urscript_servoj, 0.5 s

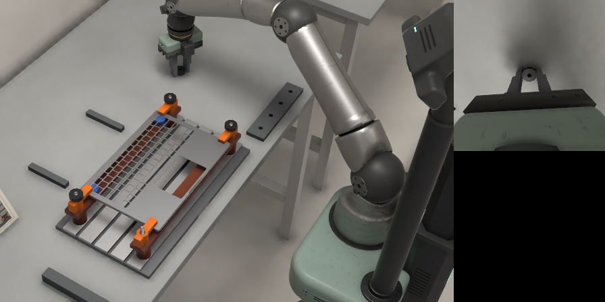R joints 24 51 16 65 -13 65 15, 673 -179 2, 0 0 -100, -40 -92 0, 29. Torso joints 447. Base. Camera -190 1128 1349, 32 -60 -73, -85 -52 5
servoj([0.4214, 0.8958, 0.2733, 1.1417, -0.2294, 1.1326, 0.2625])
rq_move(188)
set_torso([0.447])
set_base([0.000, 0.000, 0.0000])

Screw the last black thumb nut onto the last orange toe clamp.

servoj([0.4192, 0.8510, 0.2781, 1.1130, -0.2179, 1.2045, 0.2491])
rq_move(202)
